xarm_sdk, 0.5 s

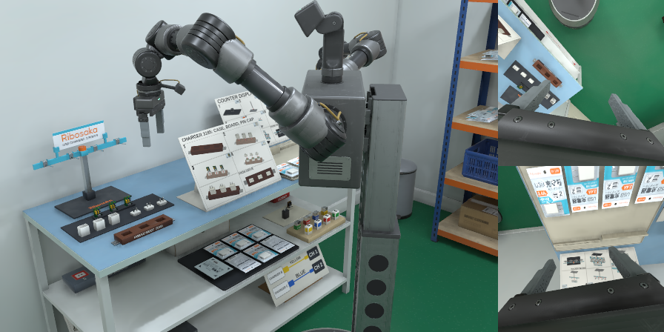R 136 -826 1047, 28 -22 -93, 51 86 -5, 100. L 545 204 1232, 0 0 -100, 0 100 0, 110. Base. Camera 43 1549 1703, 16 -91 -38, -99 -16 -2
right.set_servo_cartesian([136.2, -826.2, 1047.2, -177.1, 20.6, 150.5])
right.set_gripper_position(772)
left.set_servo_cartesian([545.2, 204.0, 1231.8, -180.0, -0.1, 180.0])
left.set_gripper_position(850)
base.move(0.0, 0.0, 0.0)

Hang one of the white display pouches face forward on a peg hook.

right.set_servo_cartesian([72.7, -836.5, 941.0, -178.7, 23.6, 145.6])
left.set_servo_cartesian([544.9, 203.7, 1232.0, -180.0, 0.0, 180.0])
base.move(-0.1, 0.0, 0.0)
